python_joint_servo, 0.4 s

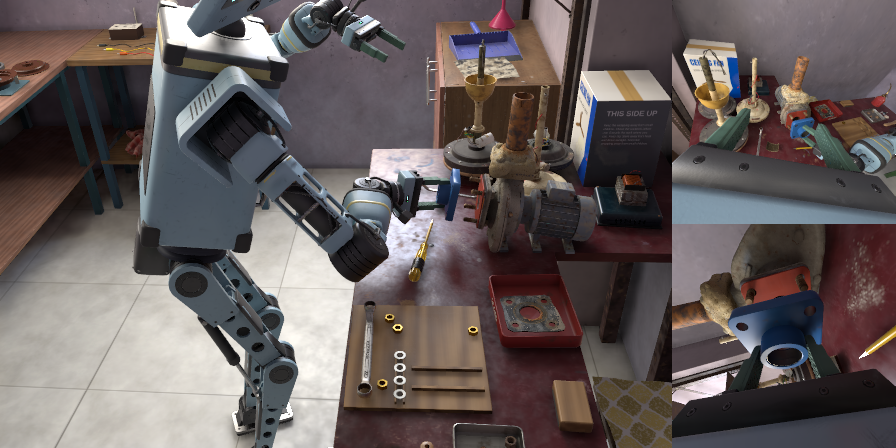R joints 56 28 -81 104 -38 -71 1, 537 -86 882, 98 4 -19, -19 -3 -98, 56. L joints 65 55 -28 130 -110 57 14, 492 166 1180, 64 -67 -39, -72 -69 0, 90. Torso joints 472. Base. Camera -49 -1456 1773, 18 82 -55, 97 -25 -6
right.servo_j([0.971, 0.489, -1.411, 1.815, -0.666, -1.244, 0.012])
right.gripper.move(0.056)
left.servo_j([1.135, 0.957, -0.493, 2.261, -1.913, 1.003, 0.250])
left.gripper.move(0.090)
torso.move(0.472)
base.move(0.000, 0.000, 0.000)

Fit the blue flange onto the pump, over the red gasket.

right.servo_j([0.968, 0.486, -1.409, 1.762, -0.712, -1.212, 0.052])
right.gripper.move(0.046)
left.servo_j([1.131, 0.960, -0.492, 2.264, -1.913, 1.001, 0.251])
